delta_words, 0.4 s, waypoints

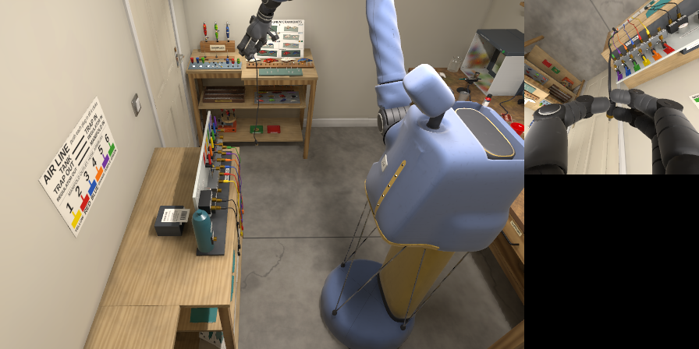R -52 586 1347, -33 91 26, -62 0 -78, 1, tips 0 -14 160, 15 7 161, -15 13 162. Base. Camera 2076, 0 69 73, 100 0 0

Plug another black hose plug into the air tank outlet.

R down 14 close 1t500515490i500489493m500486492 B500501500
